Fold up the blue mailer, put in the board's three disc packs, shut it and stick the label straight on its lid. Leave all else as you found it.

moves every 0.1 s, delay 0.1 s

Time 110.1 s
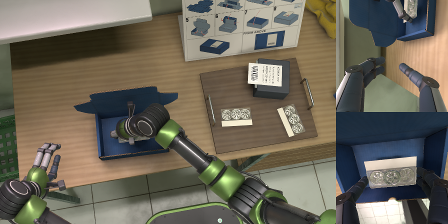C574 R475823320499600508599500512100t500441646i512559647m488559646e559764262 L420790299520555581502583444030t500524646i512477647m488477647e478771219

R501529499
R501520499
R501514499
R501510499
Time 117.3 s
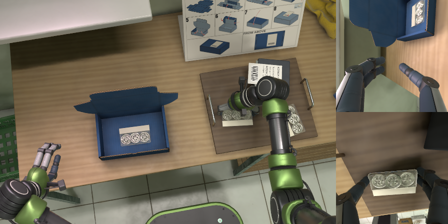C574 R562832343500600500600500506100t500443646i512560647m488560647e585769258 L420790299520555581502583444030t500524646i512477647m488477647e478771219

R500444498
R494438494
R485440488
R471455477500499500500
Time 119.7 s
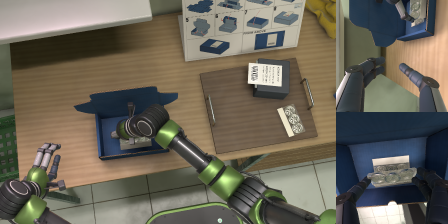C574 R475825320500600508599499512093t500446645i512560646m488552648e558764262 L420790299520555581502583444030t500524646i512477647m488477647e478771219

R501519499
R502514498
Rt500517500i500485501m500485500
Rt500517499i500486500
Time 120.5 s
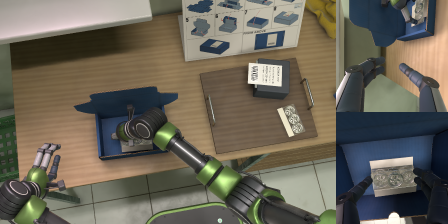C574 R474830321501600509599498512089t500449645i512553646m488556647e557763263 L420790299520555581502583444030t500524646i512477647m488477647e478771219

R504495499t500499500i500502500m500500501
R503492499t500498500i500504500m500501500
R502486499t500496500i500506500m500502500
R501479499t500490500i500508500m500507500
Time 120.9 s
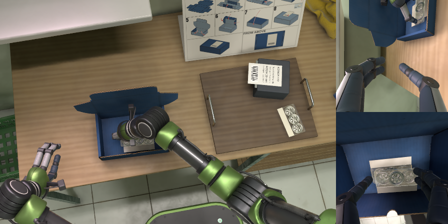C574 R475829320500600508599499512091t500448646i512554646m488558647e558763262 L420790299520555581502583444030t500524646i512477647m488477647e478771219

R501463499t500485500i500513500m500515500
R503449500t500486500i500511500m500511500
R513443500500503500500m500503500
R526448500500507500500m500498500
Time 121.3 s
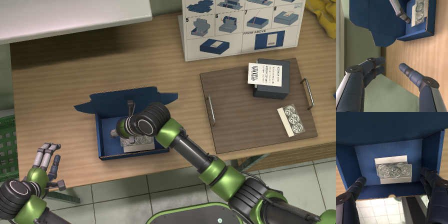C574 R475816320499600509599500512121t500432646i512568646m488571647e559764262 L420790299520555581502583444030t500524646i512477647m488477647e478771219

R543464500499511500500
R556480501499515500500
R565492501499517500500
R567496501499518500500
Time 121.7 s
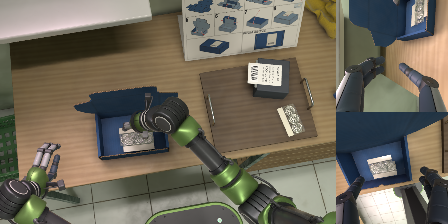C574 R490804321499600508600501498122t500430646i512569646m488569647e566767258 L420790299520555581502583444030t500524646i512477647m488477647e478771219

R568498501499518499500
R567498501498518499500
R567498502498518499500
R567498502499518500500
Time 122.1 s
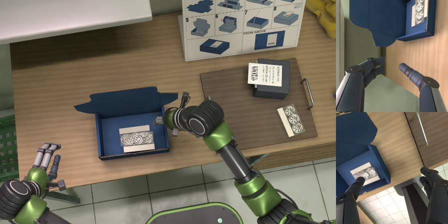C574 R513803322501600506597501477122t500430646i512569646m488569647e578770249 L420790299520555581502583444030t500524646i512477647m488477647e478771219

R567499503499518500500
R567499503499517499500
R567500505499517499500
R567500506499517499500
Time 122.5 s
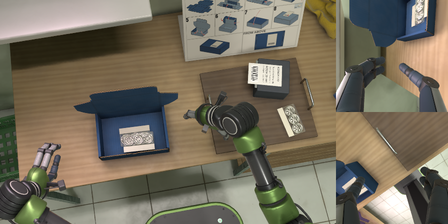C574 R536802324501600504590501457122t500430646i512569646m488569647e586771239 L420790299520555581502583444030t500524646i512477647m488477647e478771219

R567501508500518500500
R567501508500518500500
R567501509500518500500
R567502509499518500500
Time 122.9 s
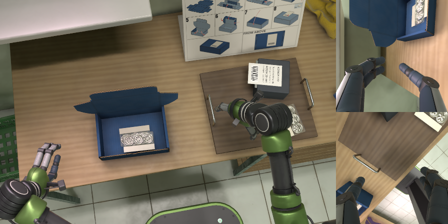C574 R560802327501600503579501438122t500430646i512569646m488569647e588771233 L420790299520555581502583444030t500524646i512477647m488477647e478771219

R566502509499518500500
R566501510499518500500
R567501510499518499500
R567501510499518499500
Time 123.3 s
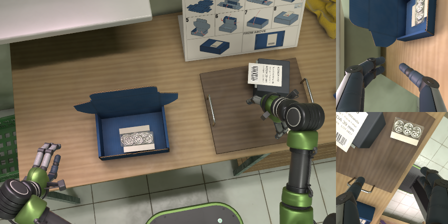C574 R582803330500600502563501423122t500430646i512569646m488569647e586771233 L420790299520555581502583444030t500524646i512477647m488477647e478771219

R567503509499518500500
R565506509500518500500
R555519507500519500500
R542530506499519500500
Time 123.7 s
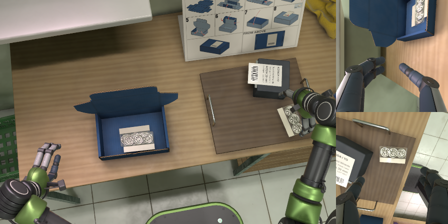C574 R605804334500600501545501411122t500430646i512569646m488569647e587771238 L420790299520555581502583444030t500524646i512477647m488477647e478771219

R524527503499513500500
R511515501500507499500
hold
hold
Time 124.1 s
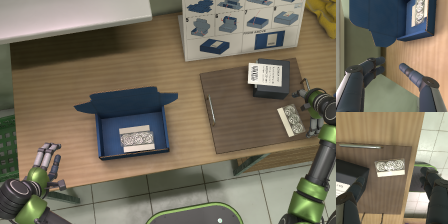C574 R613812335499600500531500405122t500430646i512569646m488569647e587771240 L420790299520555581502583444030t500524646i512477647m488477647e478771219

hold
R501517500500499500500t500502500i500498501m500498500
R502533501t500505501i500496501
R502544502t500501500i500498500
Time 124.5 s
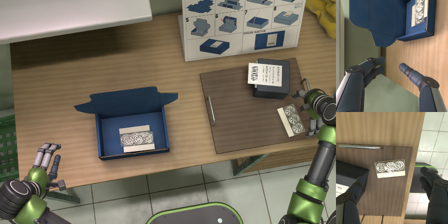C574 R613815335500600500532500405120t500431646i512568647m488568647e587771240 L420790299520555581502583444030t500524646i512477647m488477647e478771219

R501542502t500505501i500496501m500497501
R501536502t500499499i500501499m500500499
R500528501
R500519500m500501499
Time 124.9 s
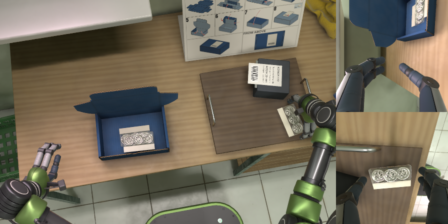C574 R614830336500600499532499405115t500434646i512565647m488566647e587771240 L420790299520555581502583444030t500524646i512477647m488477647e478771219

R500512500i500501500
R500506500
hold
R500501499
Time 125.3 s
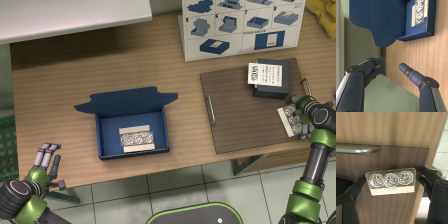C574 R614834337500600500532500405118t500432645i512568646m488567646e587771240 L420790299520555581502583444030t500524646i512477647m488477647e478771219

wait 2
Rt500509500i500491500m500491500
Rt500513500i500487500m500487500
Rt500513500i500487500m500496500
Rt500498501i500486501m500502501
Rt500503501i500496501m500495501
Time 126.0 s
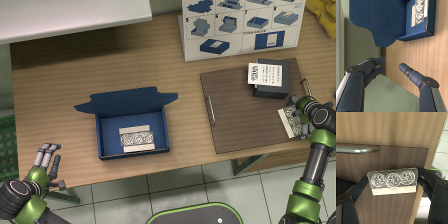C574 R614834336500600500532499405103t500441645i512561646m488561646e587771240 L420790299520555581502583444030t500524646i512477647m488477647e478771219

Rt500510502i500494502m500490502
Rt500519501i500494502m500485502
Rt500518501i500490502
Ri500487501m500487501
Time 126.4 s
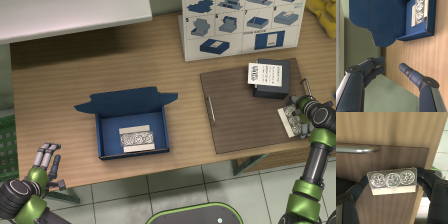C574 R614834337500600500532500405102t500442646i512560646m488560647e587771240 L420790299520555581502583444030t500524646i512477647m488477647e478771219

Rt500514501
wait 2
R500491498
R500479498
R501459499
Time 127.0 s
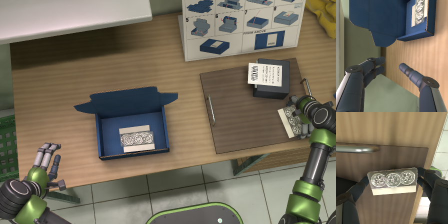C574 R614832336500600500532500405101t500442646i512560646m488560646e587771240 L420790299520555581502583444030t500524646i512477647m488477647e478771219

R500445499500499500500
R493438498500498500500
R484441497500495500500
R466456494500490500500
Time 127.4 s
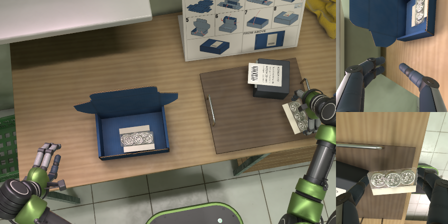C574 R613814336500600500533500406101t500442646i512560646m488560646e587771240 L420790299520555581502583444030t500524646i512477647m488477647e478771219

R450472492500486500500
R439486489501483499500
R435493488501482499500
R434496488501481500500
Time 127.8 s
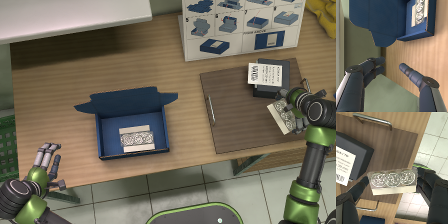C574 R596804334502600501548500413101t500442646i512560646m488560646e586771237 L420790299520555581502583444030t500524646i512477647m488477647e478771219

R433497489500481500500
R434497489501481500500
R434498489501481500500
R434498489501481500500
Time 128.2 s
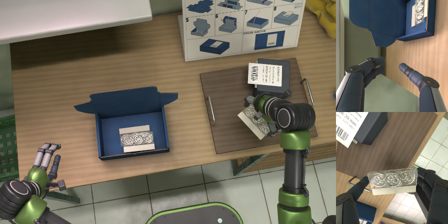C574 R572803329503600502567500426101t500442646i512560646m488560646e587771232 L420790299520555581502583444030t500524646i512477647m488477647e478771219

R433497489500481500500
R433497489500481500500
R433498489500481501500
R433500491501481501500
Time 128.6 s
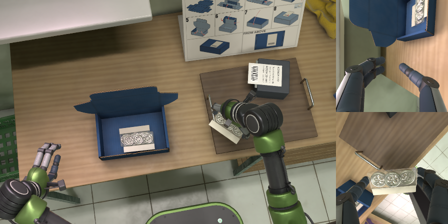C574 R549802325504600503582499443101t500442646i512560646m488560646e588771234 L420790299520555581502583444030t500524646i512477647m488477647e478771219

R433501493501481501500
R433503494501481501500
R433504496501481501500
R433505497501481501500
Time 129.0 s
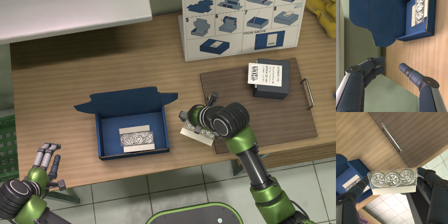C574 R526803323503600505593499463101t500442646i512560646m488560646e585771241 L420790299520555581502583444030t500524646i512477647m488477647e478771219

R433505498501481501500
R433506497501481501500
R433506497501481501500
R433506497502481501500
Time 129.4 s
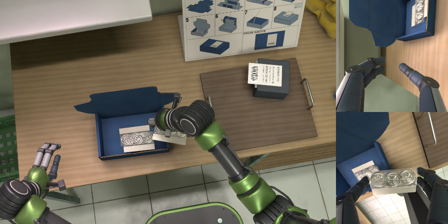C574 R502805322501600507599500486101t500442646i512560646m488560646e576770251 L420790299520555581502583444030t500524646i512477647m488477647e478771219

R435507498502481501500
R442514498501483501500
R454523498501486501500
R471534499
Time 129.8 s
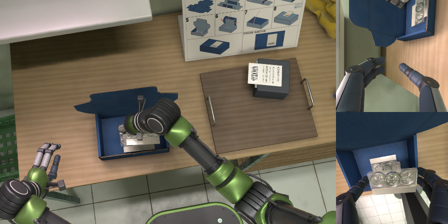C574 R480809321500600508600499507101t500442646i512560646m488560646e563766260 L420790299520555581502583444030t500524646i512477647m488477647e478771219

R488541499
R498541499500499501500
R501535500
R501525500
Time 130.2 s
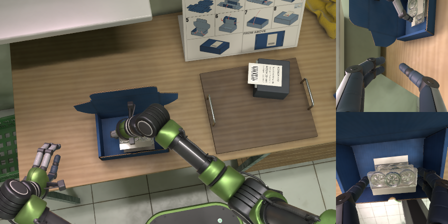C574 R475823320499600508599500512101t500442646i512560646m488560646e559764262 L420790299520555581502583444030t500524646i512477647m488477647e478771219

R501518500
hold
hold
hold
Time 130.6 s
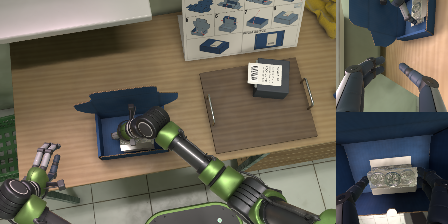C574 R475829320499600509599500513101t500442646i512560646m488560646e559764262 L420790299520555581502583444030t500524646i512477647m488477647e478771219

R502500499
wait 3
Rt500507501i500493501m500494501
Rt500501500i500500501m500500501
Rt500499500i500502500m500502500
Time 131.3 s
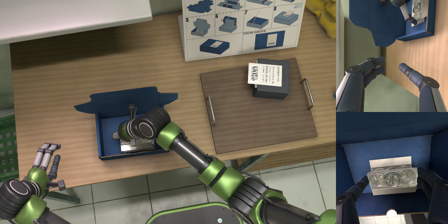C574 R475829320499600509599500512102t500442645i512560646m488560646e559764262 L420790299520555581502583444030t500524646i512477647m488477647e478771219

Rt500497500i500502500m500502500
Rt500496500i500503500m500503500
Rt500491500i500507500m500507500
Ri500505500m500505500
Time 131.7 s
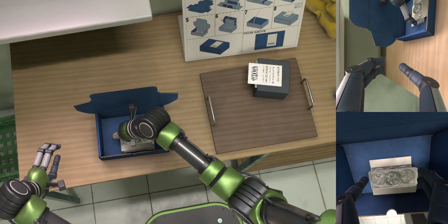C574 R475829320499600509599500512109t500438645i512564646m488564646e559764262 L420790299520555581502583444030t500524646i512477647m488477647e478771219

Ri500502500m500502500
hold
hold
R501489499
R501470499
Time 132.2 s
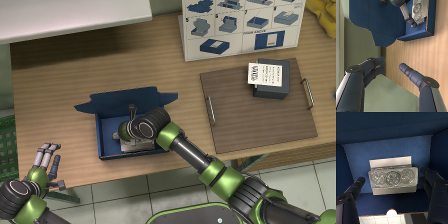C574 R475829320499600509599500512120t500431645i512568646m488568646e559764262 L420790299520555581502583444030t500524646i512477647m488477647e478771219

R501463500
R501473499
hold
hold
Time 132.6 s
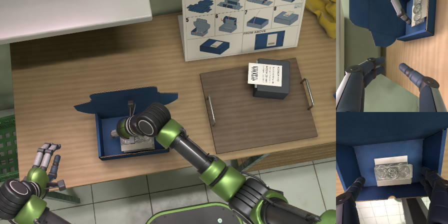C574 R475819320498600509599500512120t500431645i512568646m488568646e559764262 L420790299520555581502583444030t500524646i512477647m488477647e478771219

hold
R506481501501497500500t500505500i500495500m500495500
R515465502503494500500t500512500i500487500m500487500
R532465504506486501500t500512500i500487500m500488500
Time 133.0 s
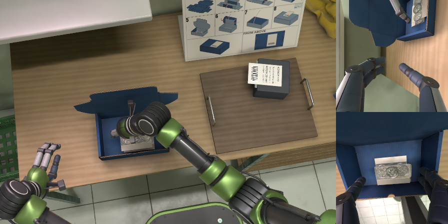C574 R476816321498600509599500514113t500434646i512565646m488565647e559764262 L420790299520555581502583444030t500524646i512477647m488477647e478771219

R549480505508479502500t500512500i500488500m500488500
R559493507510474502500t500512500i500487500m500488500
R563498508511473503500t500512500i500487500m500488500
R563500509511473503500t500512500i500487500m500488500
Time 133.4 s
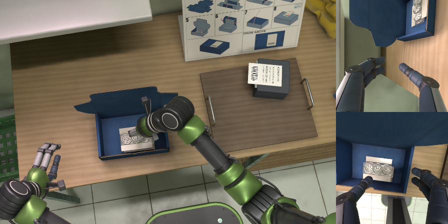C574 R492809323492598518592500538081t500450646i512548646m488549646e568767258 L420790299520555581502583444030t500524646i512477647m488477647e478771219

R563501509511473502500t500512500i500488500m500488500
R562502509511472502500t500512500i500488500m500488500
R563502509511472502500t500512500i500488500m500488500
R563502509511472502500t500512500i500489500m500488500
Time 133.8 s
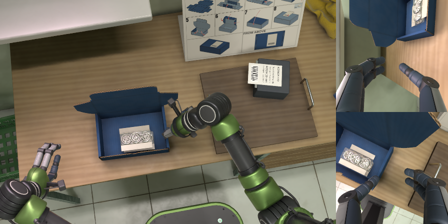C574 R513809327481594527575496566052t500465646i512533646m488534647e579770251 L420790299520555581502583444030t500524646i512477647m488477647e478771219

R563502509511473502500t500504499i500497500m500497500
R563502509513475502500t500512497i500491498m500491498
R563502508516477502500t500502500i500499500m500499500
R563502508520479501500t500509498i500493499m500493499
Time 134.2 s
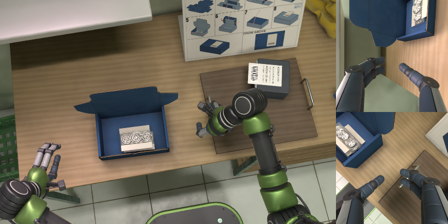C574 R534809331467589532550487585030t500477644i512524646m488525646e584771246 L420790299520555581502583444030t500524646i512477647m488477647e478771219

R563502508524480500500t500497501i500501501m500500501
R563503508526480498500t500497501
R560503507525481497500
R542502505517486497500
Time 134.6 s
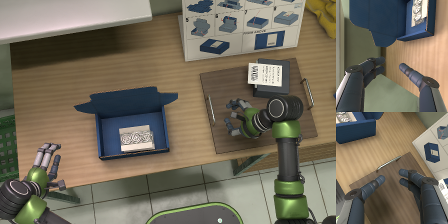C574 R556810335456577547529463588030t500476645i512523646m488524646e587771239 L420790299520555581502583444030t500524646i512477647m488477647e478771219

R522501502
hold
hold
hold
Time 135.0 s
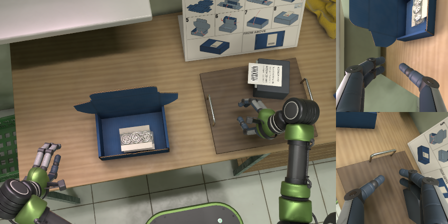C574 R564810336452572550520453586032t500475645i512524646m488524647e587771237 L420790299520555581502583444030t500524646i512477647m488477647e478771219

hold
R501496499e500496500 L501495499e500496500
R501489500e500489500 L501488499e500489500
R500480500e500481500 L500479499e499481500
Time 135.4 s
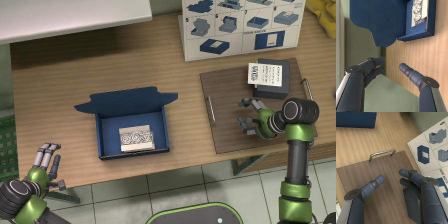C574 R564809336453572550520453586032t500475645i512524646m488524647e587771237 L420789299520555581502583444030t500524646i512477647m488477647e478771219

R500472500e500476501 L500472499e498476501
R500469499e500474501 L500469499e498474501
R501469499e500474500 L500469499e499474501
R501472499e500474500 L501472499e499474500
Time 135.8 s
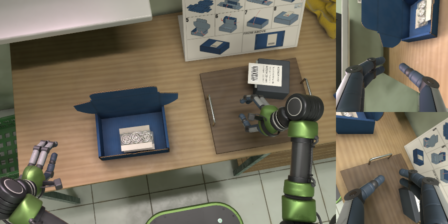C574 R564800336453572550520453586032t500475645i512524646m488524647e587764238 L420780299520555581502583444030t500524646i512477647m488477647e477764219

R500473499e500474500 L501474499e500474500
R500474499e500474500 L501475499e500474500
R500474499e500474500 L501474499e500474500
R501475499e500474500 L500474499e500474500
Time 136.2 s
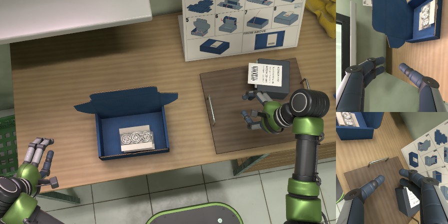C574 R563790336453572551520453586032t500475645i512524646m488524647e587754238 L420771299520555581502583444030t500524646i512477647m488477647e477754219

R501478499e500474500 L500477499e501474500
R501485499e500478499 L500484499e501478499
R500492499
hold
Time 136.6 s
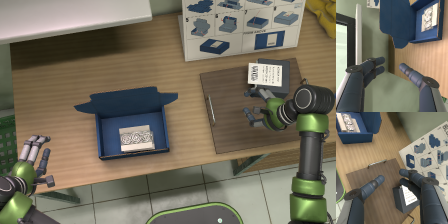C574 R564784336453572551520453586032t500475645i512524646m488524647e587745238 L420764299520555581502583444030t500524646i512477647m488477647e477745219

R500499499
hold
hold
B500503500
L501499499 B498511498
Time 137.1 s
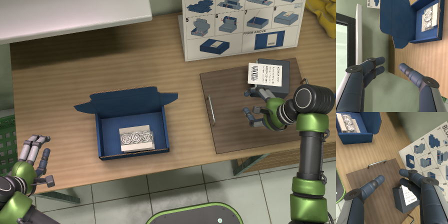C574 R563783336453572550520453586032t500475645i512524646m488524647e587744237 L420763299520555581502583444030t500524646i512477647m488477647e478744219

B496525496
B495538494
B494549493
B492556492
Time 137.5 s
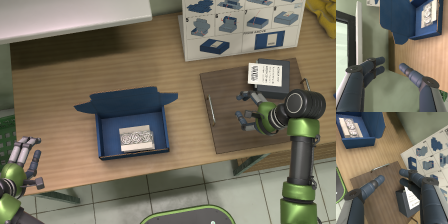C574 R555784332453572551521453586032t500475645i512524646m488524647e578744234 L411763297521555581500583444030t500524646i512477647m488477647e469744217

B491559491
B492558491
B493553492
B494544493
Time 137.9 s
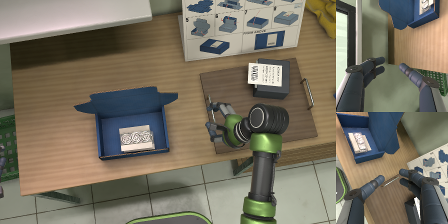C574 R533783324455572552523453585032t500475645i512524646m488524647e556744225 L388764292523554581500583444030t500524646i512477647m488477647e446744211

B495533495
B497520497
hold
hold
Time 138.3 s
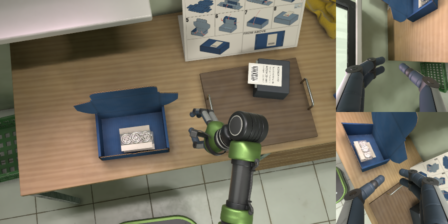C574 R522783320456573553524453585032t500475645i512524646m488524647e542744221 L377764290525554580499583444030t500524646i512477647m488477647e432744208

hold
hold
hold
hold
